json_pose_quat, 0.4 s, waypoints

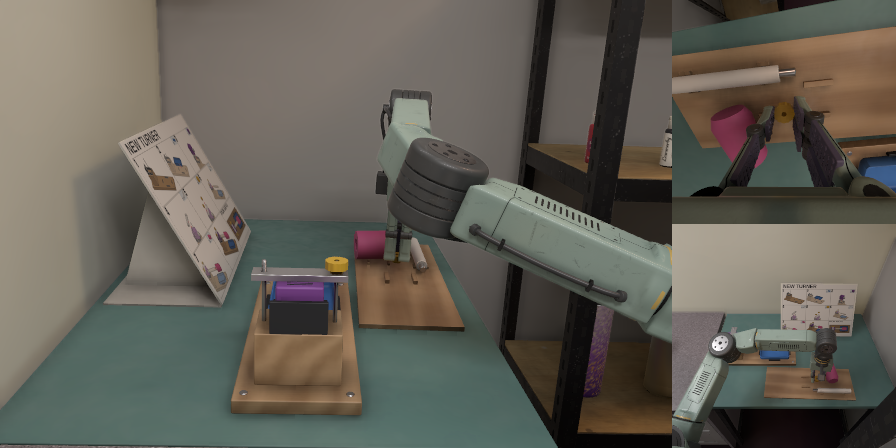R 583 -439 51, 2 -2 -100, 6 100 -1, 23. Base. Camera 636 628 392, 5 -96 -27, -100 -6 3
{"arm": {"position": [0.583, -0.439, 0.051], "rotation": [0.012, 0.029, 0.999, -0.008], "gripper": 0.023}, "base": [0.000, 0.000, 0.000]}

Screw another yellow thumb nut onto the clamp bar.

{"arm": {"position": [0.607, -0.385, 0.075], "rotation": [0.052, -0.327, 0.941, -0.065], "gripper": 0.012}}
